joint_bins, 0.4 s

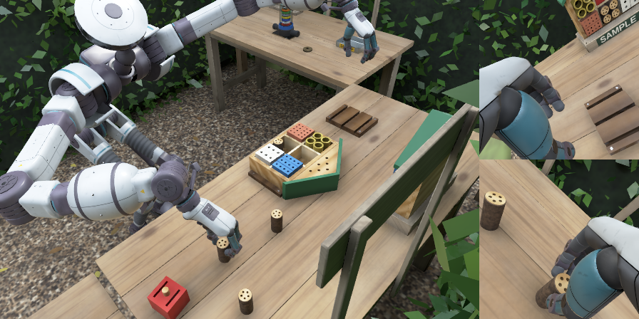R joints 127 66 -81 96 70 -66 34, 847 -420 78, 0 0 -100, 100 -1 0, 27, tips 21 33 153, 30 80 155, 6 81 154. L joints 153 51 -106 62 107 -65 -9, 941 470 244, 0 0 -100, -95 30 0, 51, tips 21 -23 153, 30 -94 155, 6 -94 154. Torso joints 250. Camera 1230 -882 940, -40 62 -68, 87 49 -7

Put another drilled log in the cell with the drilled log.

148 121 133 123 139 106 124 26 128 128 127 128 127 127 128 128 128 129 128 128 127 128 127 128 108 128 128 128 128 128 128 128 128 128 126
